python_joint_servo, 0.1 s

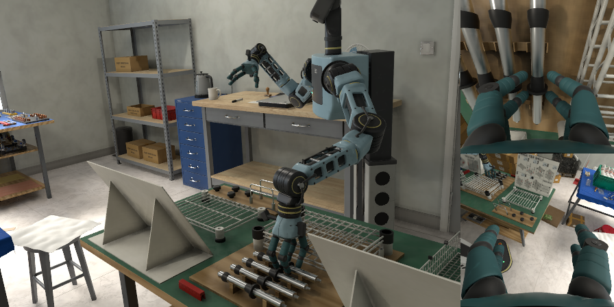R joints 5 53 42 113 -68 104 -134, 390 -348 418, 39 74 -55, 91 -40 11, 112, tips 19 -66 131, 19 66 131, -19 66 131, -19 -66 131. L joints -13 62 15 64 64 -73 14, 330 669 43, 7 7 -99, -72 -69 -10, 28, tips 19 22 131, 19 -22 131, -19 -22 131, -19 22 131. Torso joints 750. Base. Camera 446 1678 627, 1 -96 -26, -100 0 -7
right.servo_j([0.094, 0.922, 0.729, 1.964, -1.195, 1.808, -2.341])
right.gripper.move(0.112)
right.move_thumb(0.019, -0.066, 0.131)
right.move_index(0.019, 0.066, 0.131)
right.move_middle(-0.019, 0.066, 0.131)
right.move_ring(-0.019, -0.066, 0.131)
left.servo_j([-0.221, 1.085, 0.256, 1.116, 1.113, -1.273, 0.246])
left.gripper.move(0.028)
left.move_thumb(0.019, 0.022, 0.131)
left.move_index(0.019, -0.022, 0.131)
left.move_middle(-0.019, -0.022, 0.131)
left.move_ring(-0.019, 0.022, 0.131)
torso.move(0.750)
base.move(0.000, 0.000, 0.000)

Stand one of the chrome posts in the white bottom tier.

left.servo_j([-0.215, 1.084, 0.250, 1.111, 1.110, -1.270, 0.245])
left.gripper.move(0.027)
left.move_thumb(0.019, 0.019, 0.131)
left.move_index(0.019, -0.020, 0.131)
left.move_middle(-0.019, -0.020, 0.131)
left.move_ring(-0.019, 0.020, 0.131)
